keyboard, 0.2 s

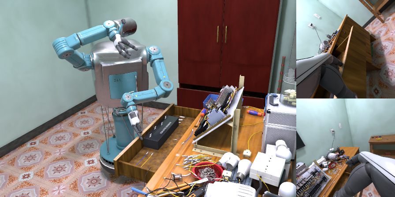R -102 300 1359, 78 59 -21, -29 5 -95, 96, tips 15 -12 123, 21 106 124, 4 106 125. L -92 766 1279, 31 94 -12, -21 19 96, 72, tips 15 12 123, 15 -106 124, 6 -43 75. Camera 1466, -2 39 92, 100 6 0

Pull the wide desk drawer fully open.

L> a18 w9 x15
